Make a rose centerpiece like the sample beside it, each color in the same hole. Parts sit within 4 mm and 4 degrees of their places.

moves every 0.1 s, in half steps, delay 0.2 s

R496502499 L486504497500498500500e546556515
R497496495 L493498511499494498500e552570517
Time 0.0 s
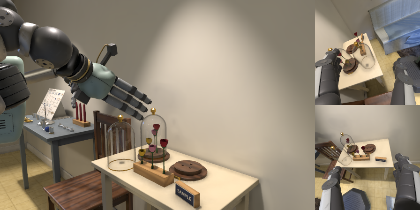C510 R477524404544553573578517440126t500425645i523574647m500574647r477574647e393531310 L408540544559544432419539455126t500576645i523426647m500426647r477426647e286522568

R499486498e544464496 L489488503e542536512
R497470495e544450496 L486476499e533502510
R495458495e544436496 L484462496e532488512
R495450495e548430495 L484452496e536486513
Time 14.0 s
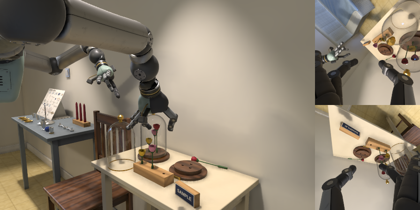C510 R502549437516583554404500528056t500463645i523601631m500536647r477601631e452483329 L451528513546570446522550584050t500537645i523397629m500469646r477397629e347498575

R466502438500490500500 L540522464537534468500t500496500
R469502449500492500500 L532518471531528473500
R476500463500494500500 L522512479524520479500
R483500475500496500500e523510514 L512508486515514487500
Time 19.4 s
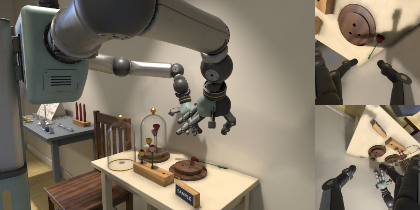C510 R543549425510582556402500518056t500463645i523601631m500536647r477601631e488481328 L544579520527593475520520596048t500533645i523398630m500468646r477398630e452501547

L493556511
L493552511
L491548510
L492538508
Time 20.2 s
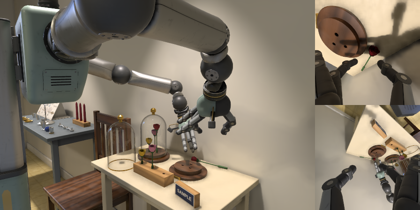C510 R543549425510582556402500518056t500463645i523601631m500536647r477601631e488481328 L543599524527593475520520596048t500533645i523398630m500468646r477398630e452510542

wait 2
L494496499
hold
L494496501
hold
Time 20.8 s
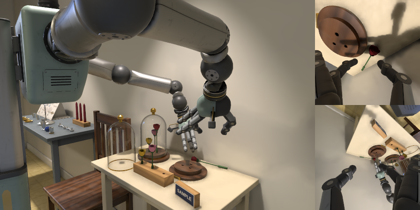C510 R543549425510582556402500518056t500463645i523601631m500536647r477601631e488481328 L543598524528593475520520596048t500533645i523398630m500468646r477398630e452510542

hold
hold
L497514503500502500500
L498530508500502502500
L498536508
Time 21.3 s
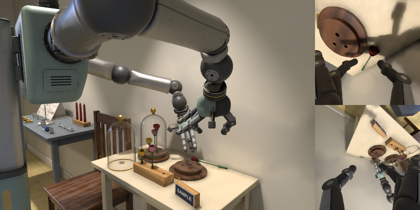C510 R543549425510582556402500518056t500463645i523601631m500536647r477601631e488481328 L543598524528593475520520596048t500533645i523398630m500468646r477398630e452510543

L497534505
L495530503
L496524501
L496520499500500500500e518504451
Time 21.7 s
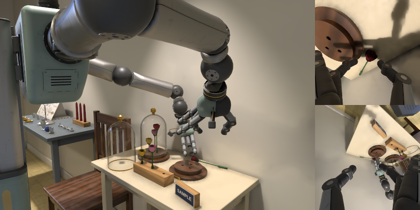C510 R543550425510582556402500518056t500463645i523601631m500536647r477601631e488481328 L543606526526593475520520596048t500533645i523398630m500468646r477398630e455512535

L496516499e516504452
Le509502471
hold
hold
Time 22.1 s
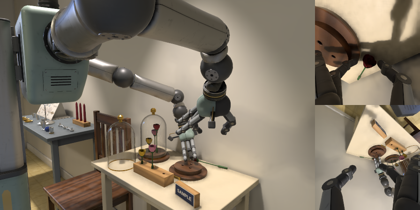C510 R543549425510582556402500518056t500463645i523601631m500536647r477601631e488481328 L544611526526593474521520596048t500533645i523398630m500468646r477398630e458513526

L492498500
hold
hold
hold
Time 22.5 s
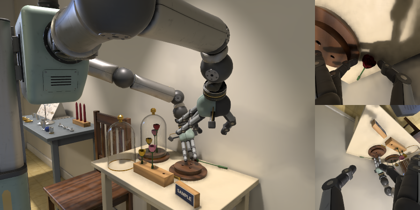C510 R543549425510582556402500518056t500463645i523601631m500536647r477601631e488481328 L544611526526593475521520596048t500533645i523398630m500468646r477398630e458513526

hold
Lt500496500m500503500
Lt500495500m500505500
Lt500495500
Lt500495500m500505500
Lt500495500m500505500
Lt500495500m500505500
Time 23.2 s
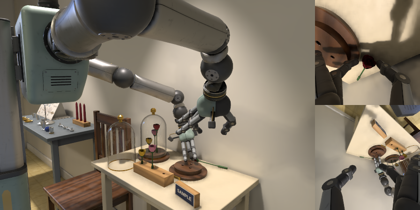C510 R543549425510582556402500518056t500463645i523601631m500536647r477601631e488481328 L544611526526593475521520596040t500530645i523398630m500472646r477398630e458513526

Lt500495500m500505500
Lt500498499m500502499
Lt500496499i500501501m500507498r500501501
Lt500493497i500505504m500512496r500505504
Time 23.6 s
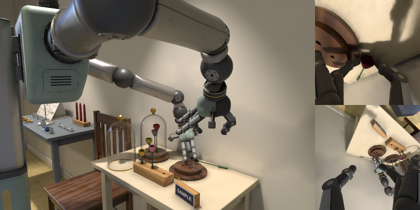C510 R543549425510582556402500518056t500463645i523601631m500536647r477601631e488481328 L544611526526593475521520596033t500526645i523398630m500475647r477398630e458513526

Lt500493498i500507506r500507506
Lt500492498
Li500506505m500511497r500506505
Li500507505r500507505
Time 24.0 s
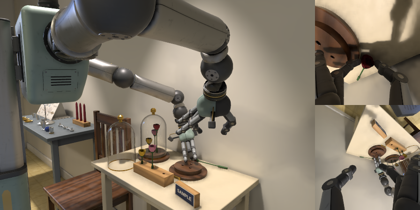C510 R543549425510582556402500518056t500463645i523601631m500536647r477601631e488481328 L544611526526593475521520596030t500525645i523401633m500477646r477401633e458513526

hold
hold
L495490497500502500500i500504503r500504503
L495484495i500505503r500505503
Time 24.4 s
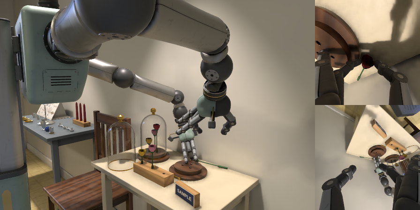C510 R543549425510582556402500518056t500463645i523601631m500536647r477601631e488481328 L544611526526593475521520596029t500524645i523409639m500478646r477409639e458513526

L496478493500502500500e497490522
L496470493i500501500r500501500e494486534
L495458486t500493498i500501501r500501500e492484539
L496448483i500502501r500502501e493482537
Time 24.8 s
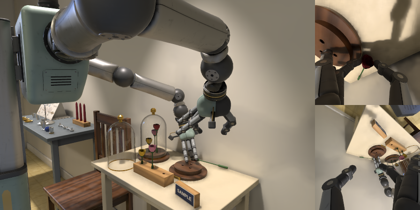C510 R543549425510582556402500518056t500463645i523601631m500536647r477601631e488481328 L544609526526593474521520596028t500524645i523413641m500478646r477413641e458512528

L499438479m500510497r500504502e494474532
L499430477i500500499r500505502
L497430487i500501500
L497436497i500502501r500503501
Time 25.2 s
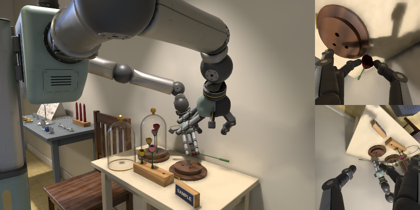C510 R543549425510582556402500518056t500463645i523601631m500536647r477601631e488481328 L545598522526593474522520596028t500524644i523416643m500478646r477416642e455508538

L496450499i500505502r500503501
L496466501
L498480500
Lt500493498i500502501
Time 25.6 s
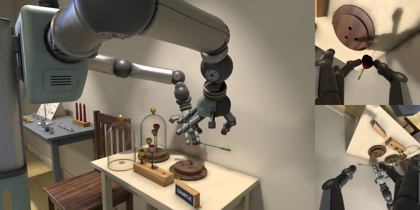C510 R543549425510582556402500518056t500463645i523601631m500536647r477601631e488481328 L544585520525593474521521595027t500524644i523418643m500479646r477421644e454502544

hold
hold
hold
hold
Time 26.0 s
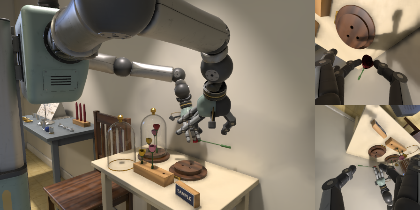C510 R543549425510582556402500518056t500463645i523601631m500536647r477601631e488481328 L545583520525593474522521595027t500523644i523422645m500479646r477422645e454501544

L496500501
hold
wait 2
L493486496506510493500
L492472492512522484500
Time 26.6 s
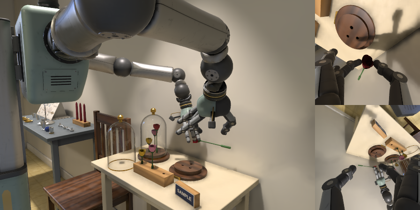C510 R543549425510582556402500518056t500463645i523601631m500536647r477601631e488481328 L545584520525593474522521595027t500523644i523422645m500479646r477422645e454501544

L490458489520532478500
L487448486525540473500
L485442484530548470500
L486442482533552467500
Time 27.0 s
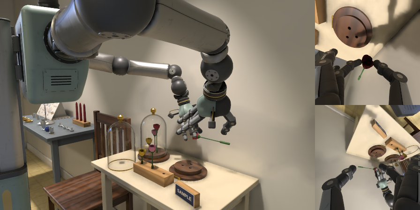C510 R543549425510582556402500518056t500463645i523601631m500536647r477601631e488481328 L544577518532592479541506591027t500523644i523422645m500479646r477422645e450499550

L488446481537552468500
L486452482541550469500
L486456482544548472500
L488462483545548474500
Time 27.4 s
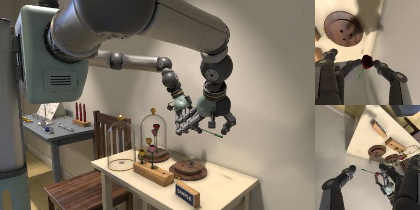C510 R543549425510582556402500518056t500463645i523601631m500536647r477601631e488481328 L541565514548587488569471566027t500523644i523422645m500479646r477422645e444492560

L487466485549548475500e499456504
L487472485551546475500
L489478485553544478500
L489484485554542480500
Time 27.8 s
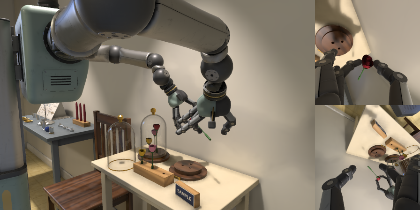C510 R543549425510582556402500518056t500463645i523601631m500536647r477601631e488481328 L539557511562578499577440522027t500523644i523422645m500479646r477422645e443484562

L487490485558540483500
L489494487560536484500
L489500485562536484500
L489506487563534487500
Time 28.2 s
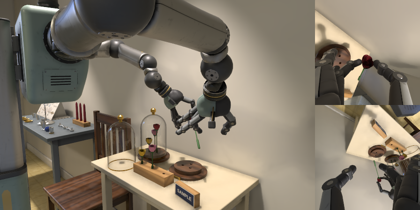C510 R543549425510582556402500518056t500463645i523601631m500536647r477601631e488481328 L538555507573567509566431470027t500523644i523422645m500479646r477422645e444476560

L490514489563530488500
L491520487564528491500
L490526489559522494500
L494526492549518493500
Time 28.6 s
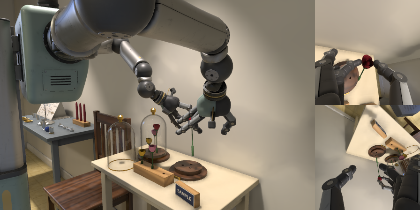C510 R543549425510582556402500518056t500463645i523601631m500536647r477601631e488481328 L537557505583553518548451427027t500523644i523422645m500479646r477422645e451471552

L493526494536514496500
L495520497523508497500
L496518499513504499500
L496514499
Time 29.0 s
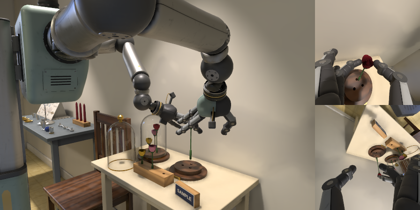C510 R543550425510582556402500518056t500463645i523601631m500536647r477601631e488481328 L536561503587543523536476410027t500523644i523422645m500479646r477422645e458472540

L496508501
L496504501
hold
L498500500
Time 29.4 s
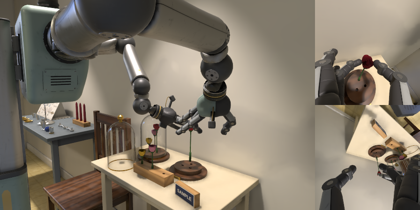C510 R543549425510582556402500518056t500463645i523601631m500536647r477601631e488481328 L536565503588542524535481408027t500523644i523422645m500479646r477422645e459473537

hold
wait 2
L498500500
L500504498500500498500e504512499
L502506499e499516504
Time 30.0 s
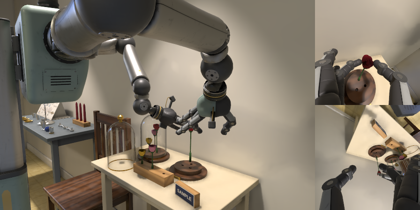C510 R543549425510582556402500518056t500463645i523601631m500536647r477601631e488481328 L536565503588542524535481408027t500523644i523422645m500479646r477422645e460474536

L502506499e499514504
L500506500
L498508500
L496510499
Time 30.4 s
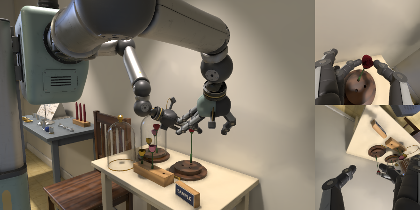C510 R543549425510582556402500518056t500463645i523601631m500536647r477601631e488481328 L537567503588541524535481408027t500523644i523422645m500479646r477422645e459476537

L496510499
L498510500
L498510501
L498510501
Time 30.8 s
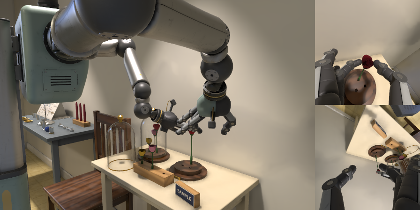C510 R543549425510582556402500518056t500463645i523601631m500536647r477601631e488481328 L537569503588541524534481408027t500523644i523422645m500479646r477422645e460477536

L498508501e499514506
L496508499e497518512
L496508501e498514508
L498504501e500506500
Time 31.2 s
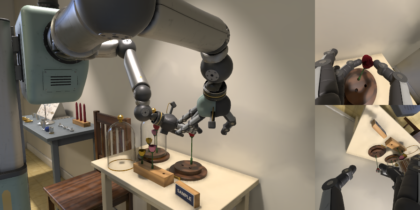C510 R543550425510582556402500518056t500463645i523601631m500536647r477601631e488481328 L537572503588541524534481408027t500523644i523422645m500479646r477422645e460479536

Le500502498
hold
hold
L496502499t500495499m500508498
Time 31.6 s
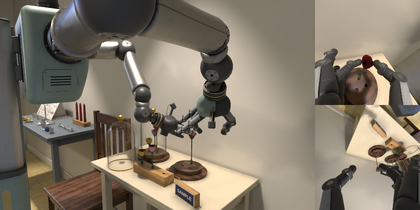C510 R543550425510582556402500518056t500463645i523601631m500536647r477601631e488481328 L537573503588541524534481408027t500523644i523422645m500479646r477422645e460481537

L496506499t500498500m500503500
L498506500t500501500m500499500
L498502501
L496502501t500501500m500499500
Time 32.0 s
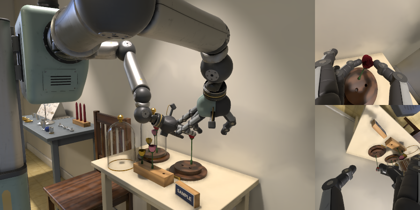C510 R543549425510582556402500518056t500463645i523601631m500536647r477601631e488481328 L537574503588541524534481408027t500523645i523422645m500478646r477422645e460481537

Lt500501500m500499500
Lt500504500i500498499m500497500r500498499
Lt500508500i500491495m500492500r500491496
Lt500511500i500486492m500490500r500486493
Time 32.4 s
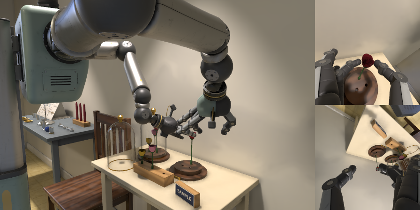C510 R543549425510582556402500518056t500463645i523601631m500536647r477601631e488481328 L537575503588541524534481408030t500525645i523422645m500477646r477422645e460482536

L496494499t500510500i500486492m500490500r500483490
L490472498i500487492r500486490
L482448498i500489492r500489491
L469428501i500491493r500492494
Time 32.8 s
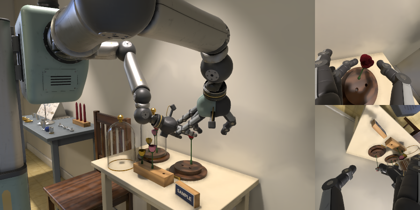C510 R543549425510582556402500518056t500463645i523601631m500536647r477601631e488481328 L537574503588541524534481408048t500533645i523411639m500468646r477410639e460482537

L459414507496498499500i500494495
L447408524481494504500
L436408542463492507500
L429410555454490509500i500499499e405464602
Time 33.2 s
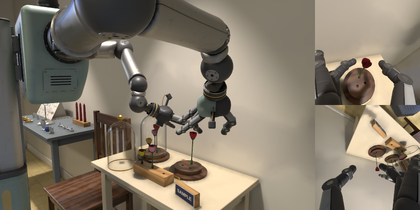C510 R543549425510582556402500518056t500463645i523601631m500536647r477601631e488481328 L531560503588542524535480408054t500537645i523399631m500465646r477398630e454480548

R495500503498500500500 L426410560452488511500
R488510516494496501500 L423418563454488513500
R475524533486492499500 L417428568453486515500
R460540554480488497500 L413440578450480519500
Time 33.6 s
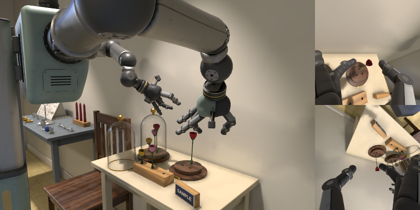C510 R543550425510582556402500518056t500463645i523601631m500536647r477601631e488481328 L518544512583553517542459419055t500537645i523398630m500465646r477398629e433474570

R448548570478484499500 L414452582447478522500
R433552580482482500500 L411462585446476526500e337494534
R424552582486484497500 L409470585448476526500e343500517
R417546581493486496500 L407476584451476525500e353512503
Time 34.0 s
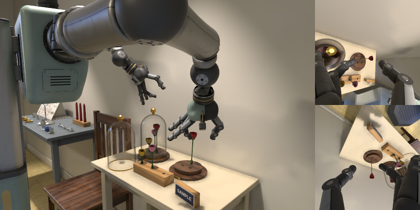C510 R535558436506589546400502508056t500463645i523601631m500536647r477601631e502483337 L498528529573568503560438449055t500537645i523398629m500465646r477398629e400468585

R409540579500488500500 L407482586454474528500
R405532578506492501500 L409492587458474529500
R407524576510496502500e544530573 L411498585462474530500
R411516569514500503500e533528566 L411502585464474530500
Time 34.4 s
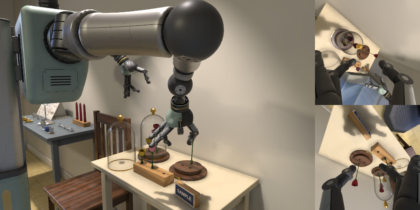C510 R518569455502591541400504497056t500463645i523601631m500536647r477601631e518489353 L478523548560579488578439485055t500537645i523397629m500465646r477398629e368470587

R422506557515504506500 L417504579467476527500
R441502539511504505500 L436504559474482521500
R461500525509504504500 L458502537484488517500
R481498512 L482500516492494508500
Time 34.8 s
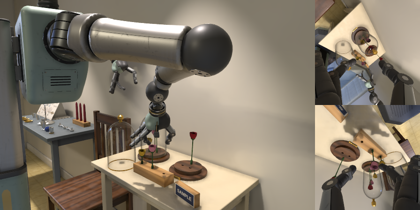C510 R499573470500588548400501497056t500463645i523601631m500536647r477601631e525495367 L459523566546585476589456515055t500537645i523397629m500465646r477398629e353474584

L495500503
hold
hold
hold
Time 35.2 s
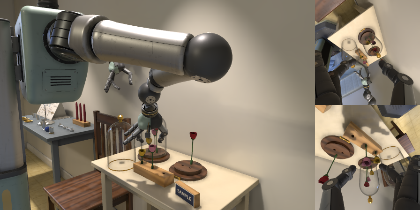C510 R494573474499586552400500499056t500463645i523601631m500536647r477601631e526498371 L453524572542586471590464523055t500537645i523397629m500465646r477398629e351475583

hold
R502498499 L501498496
L503498497
R502498499
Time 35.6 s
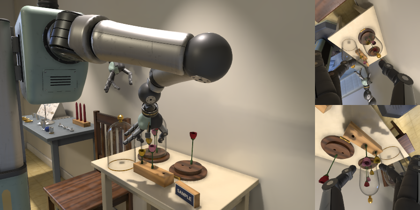C510 R494573474499586552400500499056t500463645i523601631m500536647r477601631e526498370 L453524572542586471590464523055t500537645i523397629m500465646r477398629e351475583

R500500498
hold
hold
R498510516t500504500i500502498m500496500r500502498
R498524533t500505500m500495500
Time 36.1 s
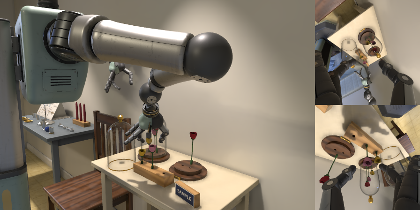C510 R495573474499586552400500499056t500463645i523601631m500536647r477601631e526498370 L454524572542586471590464523055t500537645i523397629m500465646r477398629e351475583

R500534541t500505500m500495500
R500536541t500505500m500495500
R499534531t500505500m500495500
R498530516t500505500m500495500
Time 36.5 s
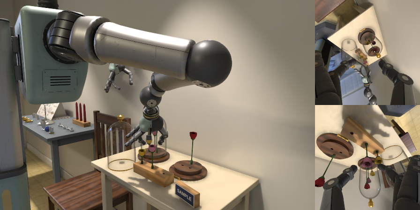C510 R495578480499586552400500499048t500466645i523600631m500532647r477600631e528502377 L454524572542586471590464523055t500537645i523397629m500465646r477398629e351475583

R499518506t500506500m500494500
R498504500t500506500m500494500
Rt500506500m500494500
Rt500506500m500494500
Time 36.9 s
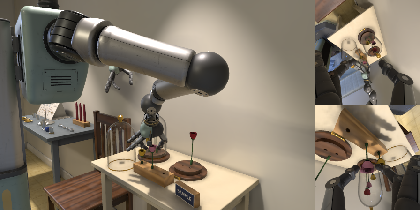C510 R495584485499586552400500499038t500471645i523600631m500527647r477600632e528506382 L453524572542586471590464523055t500537645i523397629m500465646r477398629e351475583

Rt500502499m500496499
Rt500505498i500501499m500491497r500501499
Rt500507497i500497503m500487495r500497503
Ri500494505m500488496r500494505
Rt500508498i500493506r500493506
Ri500493505m500489497r500493505
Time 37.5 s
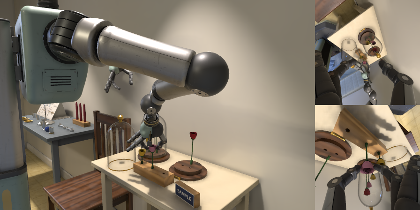C510 R495584485499586552400500499029t500475645i523599632m500522646r477599632e528506382 L453524572542586471590464523055t500537645i523397629m500465646r477398629e351475583

R499496498i500494504r500494504
R500484498i500495503r500495503
R500470498i500495503r500495503
R499450498i500495503r500495503
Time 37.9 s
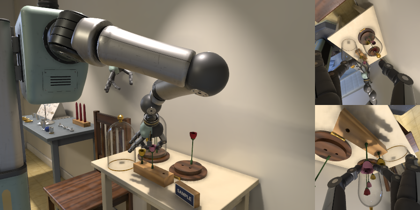C510 R495584485499586552400500499027t500477645i523591639m500521646r477591639e528506382 L453524572542586471590464523055t500537645i523397629m500465646r477398629e351475583

R502432500i500495503r500495503e514456512
R514416503e514444512
R525410508500502500500e512442509
R530432511500516500500i500498501r500498501
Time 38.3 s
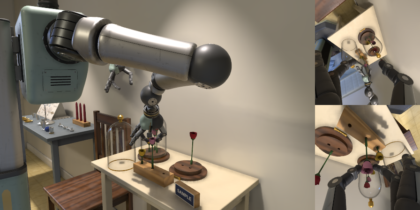C510 R495574485499586552400500499026t500477644i523586642m500520646r477585642e530500383 L454524572542586471590464523055t500537645i523397629m500465646r477398629e351475583

R534454514500532500500
R543464517500538500500
R554462522500540498500i500498501r500498501
R558462522500540498500
